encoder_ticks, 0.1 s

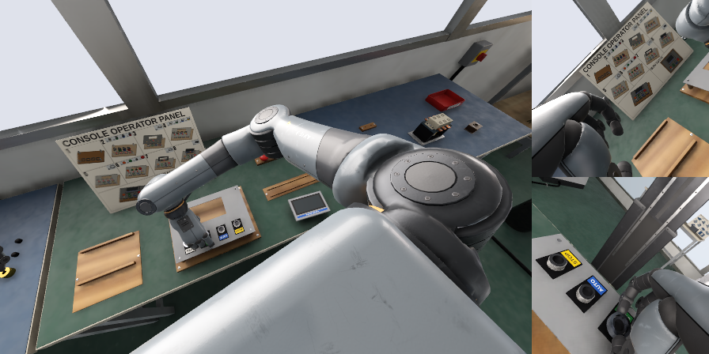R joints 68 17 -91 80 109 -81 -112, 374 41 58, -2 -1 -100, -100 -5 2, 13, tips 16 26 108, 26 67 110, 6 44 74, -13 40 66. L joints 50 129 -73 138 108 -22 -9, 419 395 290, 0 0 -100, -91 42 0, 19, tips 18 -21 108, 26 -70 109, 6 -44 75, -13 -40 67. Torso joints 825. Base. Head -33 57. Camera 108 -35 716, 45 -29 -84, -54 -84 0
2821,2239,1017,2957,3286,1127,770,13,16,26,108,26,67,110,6,44,74,-13,40,66,2614,3519,1219,3613,3279,1803,1945,19,18,-21,108,26,-70,109,6,-44,75,-13,-40,67,825,0,0,2048,1676,2700

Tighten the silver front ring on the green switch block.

2787,2349,1036,3054,3296,1302,995,0,18,34,105,25,57,105,6,44,72,-13,40,64,2615,3520,1220,3614,3280,1802,1946,19,18,-22,108,26,-70,109,6,-44,74,-13,-40,67,824,0,0,2048,1677,2700
